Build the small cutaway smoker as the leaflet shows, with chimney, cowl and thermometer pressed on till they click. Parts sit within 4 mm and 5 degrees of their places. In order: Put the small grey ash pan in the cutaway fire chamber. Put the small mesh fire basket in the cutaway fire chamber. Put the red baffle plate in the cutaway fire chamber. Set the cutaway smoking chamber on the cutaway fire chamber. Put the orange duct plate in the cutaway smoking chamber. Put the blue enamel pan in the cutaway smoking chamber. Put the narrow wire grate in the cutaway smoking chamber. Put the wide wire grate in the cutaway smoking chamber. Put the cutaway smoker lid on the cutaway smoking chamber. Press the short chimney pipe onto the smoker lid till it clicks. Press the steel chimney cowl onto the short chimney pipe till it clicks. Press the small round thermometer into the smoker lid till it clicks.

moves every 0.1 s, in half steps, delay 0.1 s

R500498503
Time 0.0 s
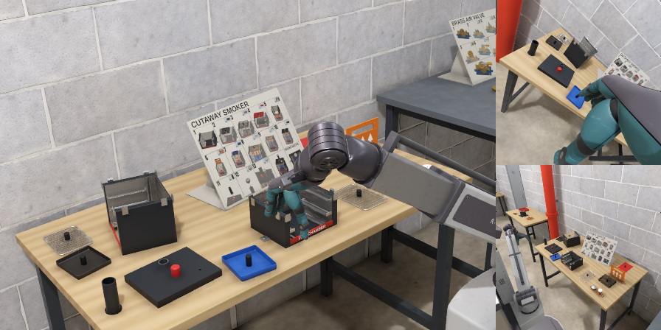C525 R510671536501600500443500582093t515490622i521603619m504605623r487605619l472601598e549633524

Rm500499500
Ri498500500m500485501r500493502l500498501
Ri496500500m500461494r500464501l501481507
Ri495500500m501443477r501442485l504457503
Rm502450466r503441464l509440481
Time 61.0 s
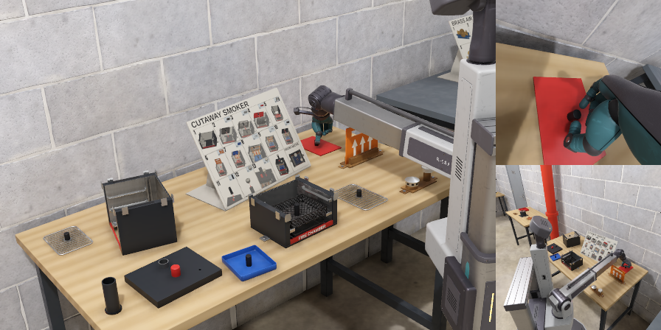C525 R554743808499600491513509599009t517528604i518568605m506536586r491531578l482532570e570692765

Ri501496499
Rt500503500i500496499
Rt500503500i500496500
Rt500503500i501496500
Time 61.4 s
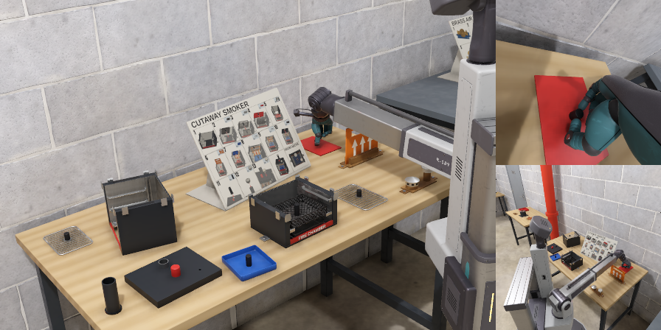C525 R553744808499600491513509599004t518531604i518563604m506536586r491531578l482532570e569693765

Rt500503500i500501500
Rt500500499i500498499
Rt501503497i501494496m500499498r501499497l501500498
Rt501507496i502490495m501498496r501499496l502499496
Rt501508496i502490495m501498496r500499496
Rt501509496i502490495m500498496r500499496l502500496
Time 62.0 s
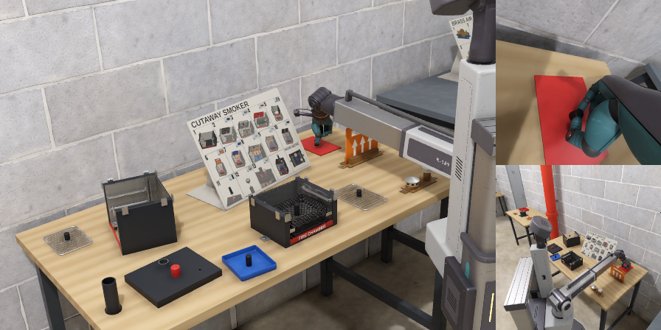C525 R554744808499600491513509599000t518534603i519560604m506535584r492531576l482531568e569693765

Rm500498496r500499496l501500496
Rt500509496m500499496r500499496l501499496
Rt500511494i501488493m500499496r500499496l501499496
Rt501513493i502486491m500499496r500499496l501500497
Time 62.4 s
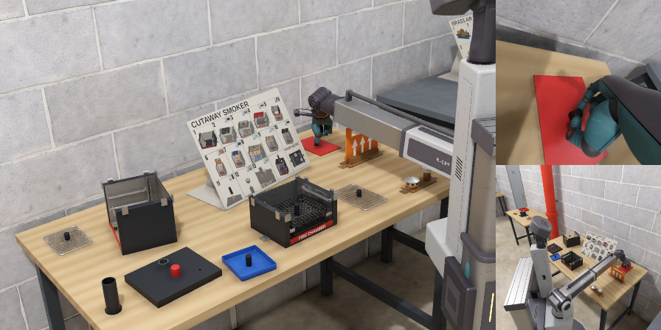C525 R553744808499600491513509599000t518535604i520560604m507533579r492529572l483531562e569693765

Ri502486491m500499496r500499496
Rt501513492m500499496r500499496l500500498
Rm500500496r500500496l500500498
hold
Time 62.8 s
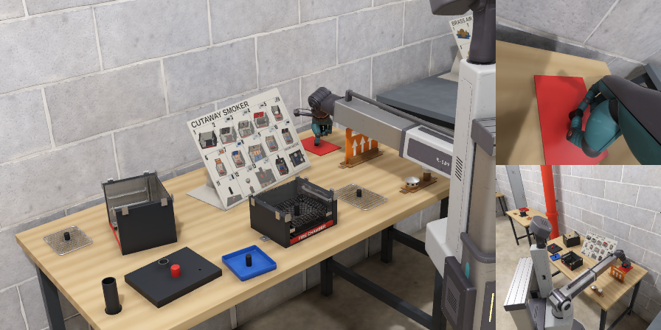C525 R553744808499600491513509599000t518535604i519560604m507532574r492528568l484530559e569693765

hold
Rt503519487i505481485m500501498r500501497l500501500
Rt503522484i505478482
Rt503524484i506477482
hold
Rt503524483
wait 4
R501502501
hold
hold
Rl501499506
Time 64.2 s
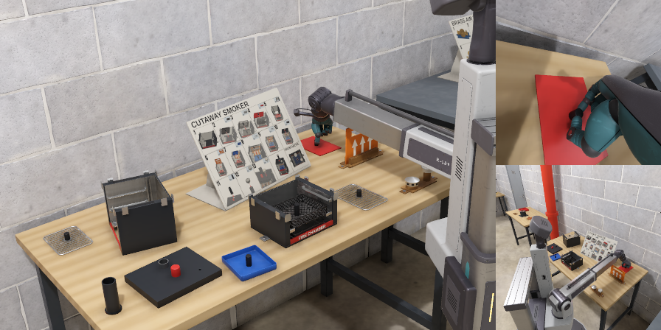C525 R553744808499600491513509599000t518535604i519559604m507533570r492529564l483531556e569693765

hold
hold
Rl502499505
Rr499500497
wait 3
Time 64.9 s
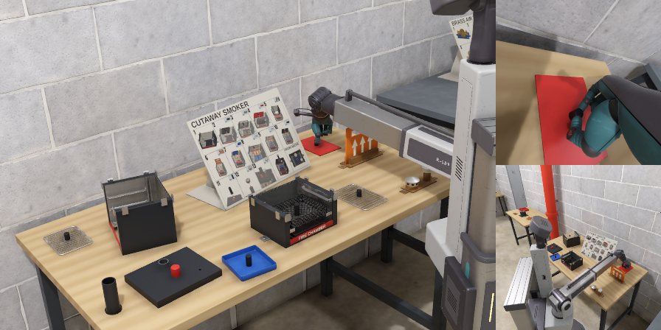C525 R553744808499600491513509599000t518535604i519559604m507533570r492529564l483528564e569693765

hold
R501494501
R501484501
R503462500
R504442496
R509420487500496500500
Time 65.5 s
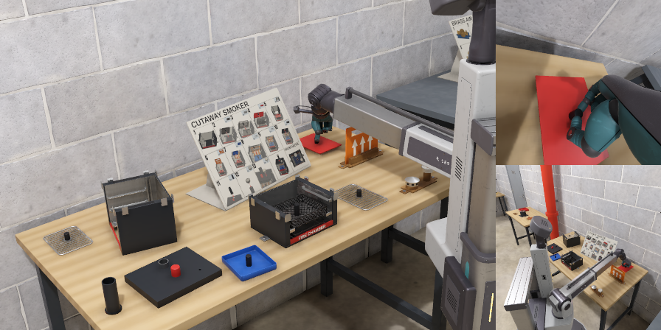C525 R554740808499600491513509599000t518535605i519559604m507533570r492529564l483528564e570690765

R513404477500494500500
R517390467500492500500
R518388460500490500500
R516390455499488501500
